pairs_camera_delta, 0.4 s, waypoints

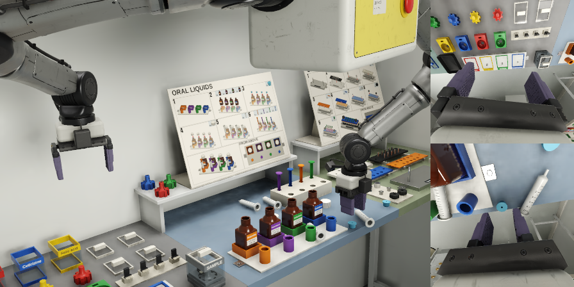R 388 179 1358, 5 96 28, 79 -21 57, 39. L -282 53 1041, 5 96 28, 93 -15 35, 94. Base. Camera 1486, -5 -96 -28

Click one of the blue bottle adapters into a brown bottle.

R: position x=+0 y=+37 z=+12 rotation rx=+0.0 ry=-0.1 rz=+0.1 | L: position x=+0 y=+0 z=+1 | base forward=+0 left=+0 turn_left=+0.0
